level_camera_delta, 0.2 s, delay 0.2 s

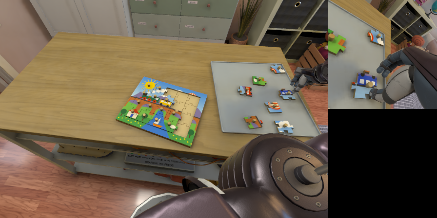R 516 472 436, 0 100 0, 45 0 89, 30, tips 13 18 104, 20 60 105, 6 61 105, -8 34 56, -18 33 50. Base. Head -34 55. Camera 531, 0 82 57, 100 0 0

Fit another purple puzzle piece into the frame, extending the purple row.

R500504501500501500501t500499500i500500500m500500500r500500499l501500500 B500500500
